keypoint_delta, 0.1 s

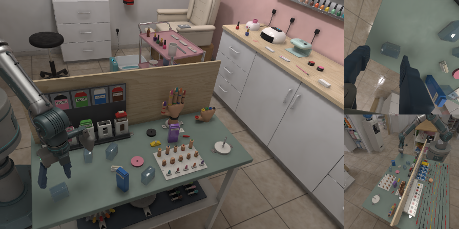R -302 768 544, 1 100 -2, 76 0 65, 71. Base. Camera 878, 7 63 77, 99 -12 0

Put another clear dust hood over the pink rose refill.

R501514498498499501503499495 B500500500
